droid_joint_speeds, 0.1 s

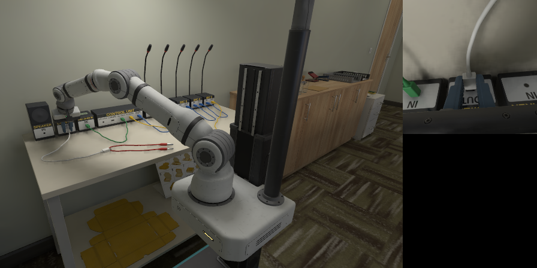R joints 68 59 49 -12 49 29, 338 -766 844, 0 -43 -91, 100 0 0, 19. Torso joints 385. Base. Camera 544 503 1301, -60 -70 -38, -77 64 3

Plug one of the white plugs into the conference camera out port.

[0.03, 0.15, -0.28, 0.04, 0.13, -0.07, 1.00, 0.000, 0.000, 0.000, 0.00]
